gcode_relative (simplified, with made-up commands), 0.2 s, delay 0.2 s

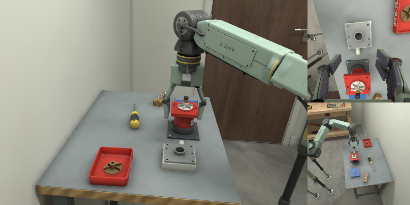R 664 6 142, -1 0 -100, 97 -25 -1, 82. Base. Camera 820 630 473, -10 -90 -43, -100 9 4

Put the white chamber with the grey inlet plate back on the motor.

G91 G1 X2.1 Y10.3 Z-22.7 A0.1 B0.2 C1.6 S109.8
